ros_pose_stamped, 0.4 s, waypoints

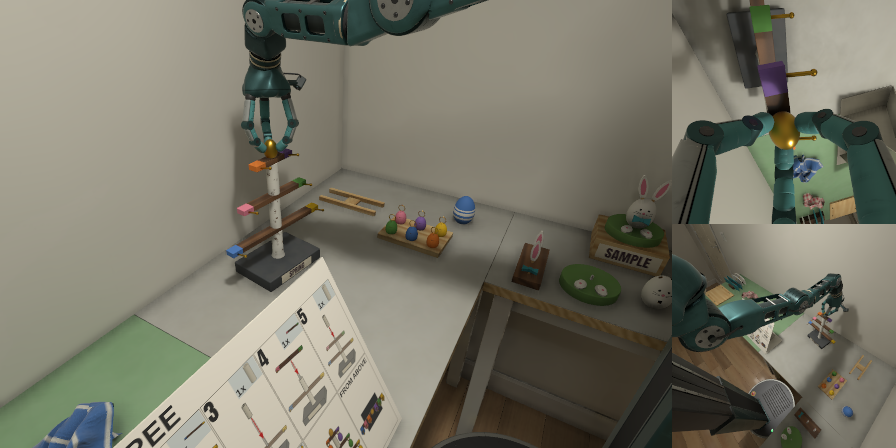R 670 73 306, -18 17 -97, -81 53 25, 23, tips 0 -20 152, 17 10 151, -17 10 152. Base. Camera 52 612 617, 54 -66 -53, -77 -64 1
pose: {position: {x: 0.6699, y: 0.0730, z: 0.3063}, orientation: {x: 0.473, y: -0.872, z: -0.118, w: 0.042}}
gripper: {position: 0.0232}
thumb: {thumb_x: 0.0000, thumb_y: -0.0197, thumb_z: 0.1521}
index: {index_x: 0.0173, index_y: 0.0100, index_z: 0.1514}
middle: {middle_x: -0.0174, middle_y: 0.0100, middle_z: 0.1520}
base: {forward: 0.0000, left: 0.0000, turn_left: 0.000}

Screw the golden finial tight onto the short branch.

pose: {position: {x: 0.6688, y: 0.0731, z: 0.3062}, orientation: {x: 0.069, y: -0.986, z: -0.148, w: -0.019}}
gripper: {position: 0.0079}
thumb: {thumb_x: 0.0000, thumb_y: -0.0037, thumb_z: 0.1440}
index: {index_x: 0.0002, index_y: -0.0001, index_z: 0.1413}
middle: {middle_x: 0.0016, middle_y: -0.0020, middle_z: 0.1400}
base: {forward: -0.0001, left: 0.0000, turn_left: 0.000}
